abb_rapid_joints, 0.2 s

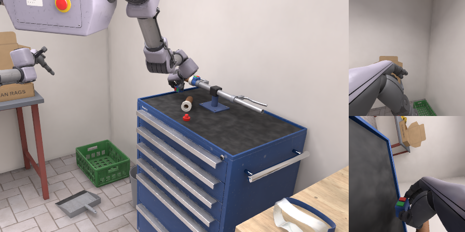R joints 30 3 54 47 -43 -106, 684 -227 54, 62 -15 -77, 34 94 9, 26, tips 16 28 124, 22 68 126, 5 69 126, -12 61 122, -31 62 110. L joints -39 11 120 -58 -24 116, 361 319 197, 71 -20 -67, -55 -75 -36, 96, tips 15 12 123, 26 -105 124, 5 -106 125, -16 -106 122, -40 -102 103. Torso joints 726. Base. Camera -979 -575 638, 89 20 -40, 23 -97 5
T_ROB_R: MoveAbsJ [30.4,3.5,54.1,46.5,-42.9,-105.8], vmax, fine, tool0;
T_ROB_R: g_MoveTo 26.2;
T_ROB_R: Set_thumb [16.3,27.7,124.0];
T_ROB_R: Set_index [22.4,68.4,125.8];
T_ROB_R: Set_middle [5.0,69.4,125.8];
T_ROB_R: Set_ring [-12.0,61.4,121.9];
T_ROB_R: Set_little [-31.2,62.0,109.7];
T_ROB_L: MoveAbsJ [-39.5,10.5,119.7,-58.4,-24.4,115.6], vmax, fine, tool0;
T_ROB_L: g_MoveTo 96.0;
T_ROB_L: Set_thumb [15.0,12.0,123.1];
T_ROB_L: Set_index [25.9,-105.4,124.4];
T_ROB_L: Set_middle [5.0,-106.2,125.3];
T_ROB_L: Set_ring [-16.1,-106.3,121.7];
T_ROB_L: Set_little [-39.7,-102.0,103.2];
Set_torso [725.8];
Set_base [0.0,0.0,0.0];

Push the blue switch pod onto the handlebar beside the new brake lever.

T_ROB_R: MoveAbsJ [26.2,12.9,63.5,61.1,-56.8,-94.7], vmax, fine, tool0;
T_ROB_R: g_MoveTo 11.3;
T_ROB_R: Set_thumb [20.3,57.7,112.0];
T_ROB_R: Set_index [20.4,47.4,118.8];
T_ROB_R: Set_middle [5.0,55.6,120.9];
T_ROB_R: Set_ring [-12.6,62.1,121.9];
T_ROB_R: Set_little [-31.6,61.8,109.7];
T_ROB_L: MoveAbsJ [-39.5,10.6,119.7,-58.5,-24.4,115.7], vmax, fine, tool0;
Set_base [0.0,0.1,0.0];
